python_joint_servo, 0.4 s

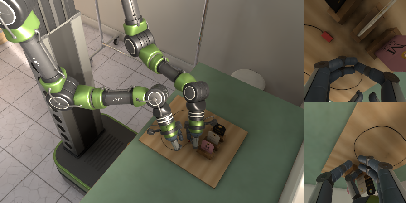R joints -29 4 98 -35 -76 -92, 545 -24 891, 28 26 -93, -64 77 2, 13, tips 0 -16 146, 12 15 147, -12 15 147. L joints -16 13 82 24 -63 141, 576 36 853, 0 0 -100, 63 -77 0, 0, tips 0 6 129, 12 -5 130, -12 -6 130. Torso joints 696. Base. Camera 786 -572 1865, -35 52 -78, 82 58 1
right.servo_j([-0.499, 0.064, 1.716, -0.617, -1.320, -1.603])
right.gripper.move(0.013)
right.move_thumb(0.000, -0.016, 0.146)
right.move_index(0.012, 0.015, 0.147)
right.move_middle(-0.012, 0.015, 0.147)
left.servo_j([-0.284, 0.231, 1.439, 0.418, -1.099, 2.458])
left.gripper.move(0.000)
left.move_thumb(0.000, 0.006, 0.129)
left.move_index(0.012, -0.005, 0.130)
left.move_middle(-0.012, -0.006, 0.130)
torso.move(0.696)
base.move(0.000, 0.000, 0.000)

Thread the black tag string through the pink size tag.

right.gripper.move(0.014)
left.servo_j([-0.285, 0.235, 1.504, 0.404, -1.163, 2.490])
left.gripper.move(0.001)
left.move_thumb(0.000, 0.004, 0.127)
left.move_index(0.012, -0.004, 0.129)
left.move_middle(-0.012, -0.004, 0.129)
